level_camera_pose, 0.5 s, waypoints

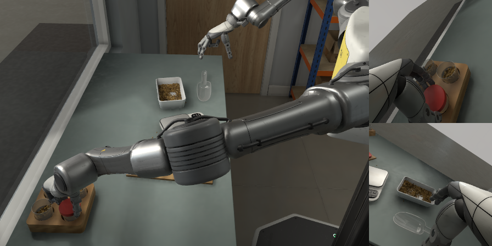R 132 682 1351, 0 99 -11, -100 0 8, 104, tips 9 -10 133, 26 113 134, 7 113 136, -11 43 72. L -326 791 650, 0 100 0, 78 0 -63, 56, tips 12 -12 134, 26 -84 135, 7 -84 135, -11 -46 61. Base. Camera 863, 0 61 79, 100 0 0
R533670588500599489400500508104t500500500i500500500m500500500r500500500 L419698412500600500578500437056t500500500i500500500m500500500r500500500 B500500500

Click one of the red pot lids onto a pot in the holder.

L419698412500600500578500437072t499506500i499490500m500489500r500502507
